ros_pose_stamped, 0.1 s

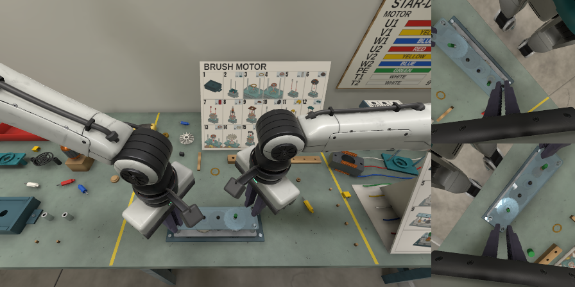R 343 -94 74, 0 0 -100, 86 51 0, 17. L 301 97 72, -1 0 -100, -84 55 1, 8. Base. Head 0 48. Camera 149 0 529, 67 0 -74, 0 -100 0
right_pose: {position: {x: 0.3429, y: -0.0944, z: 0.0737}, orientation: {x: 0.494, y: 0.870, z: 0.000, w: 0.001}}
right_gripper: {position: 0.0167}
left_pose: {position: {x: 0.3009, y: 0.0969, z: 0.0724}, orientation: {x: 0.475, y: -0.880, z: -0.004, w: 0.003}}
left_gripper: {position: 0.0077}
base: {forward: 0.0000, left: 0.0000, turn_left: 0.000}
head: {pan: 0.000, tilt: 0.839}

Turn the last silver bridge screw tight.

right_pose: {position: {x: 0.3426, y: -0.0951, z: 0.0731}, orientation: {x: 0.265, y: 0.964, z: 0.000, w: 0.001}}
left_pose: {position: {x: 0.3018, y: 0.0971, z: 0.0729}, orientation: {x: 0.237, y: -0.971, z: 0.000, w: 0.002}}
left_gripper: {position: 0.0000}
